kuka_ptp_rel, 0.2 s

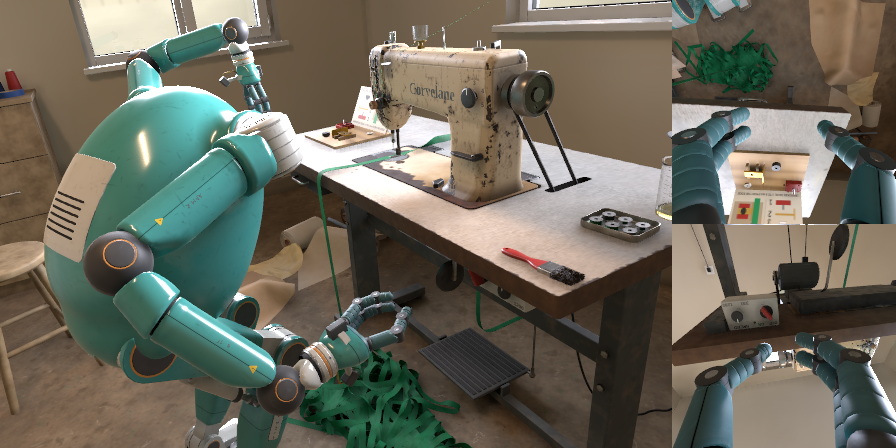R joints -43 3 29 108 6 64 -54, 94 -487 669, 97 -19 14, 19 98 0, 26, tips 0 -22 145, 12 21 147, -12 21 147. L joints 145 95 -80 121 113 -96 -50, 452 255 881, 11 -4 -99, 34 94 0, 75, tips 0 46 146, 12 -46 146, -12 -46 146. Torso joints 229. Base. Camera -476 -942 1150, 65 65 -40, 67 -73 -11

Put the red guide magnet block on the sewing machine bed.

R: GRIP(26.1)
L: GRIP(74.9)
SET_base({forward 4.3, left -1.7, turn_left 0.00})
